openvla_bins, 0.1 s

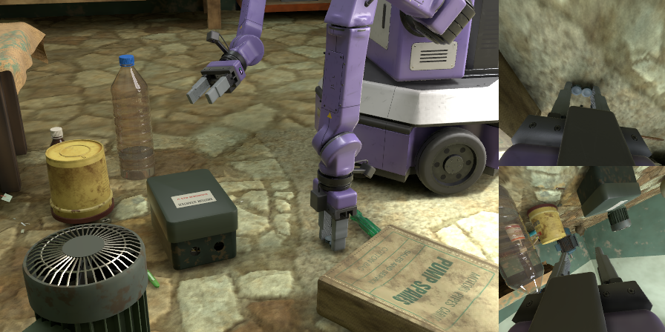R -113 -166 1415, -51 64 -58, 78 7 -62, 50. L 170 149 1223, 2 91 41, -39 -37 84, 38. Camera 661, -1 -91 -42

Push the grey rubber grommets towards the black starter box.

128 128 128 128 128 128 136 121 130 124 128 115 122 101
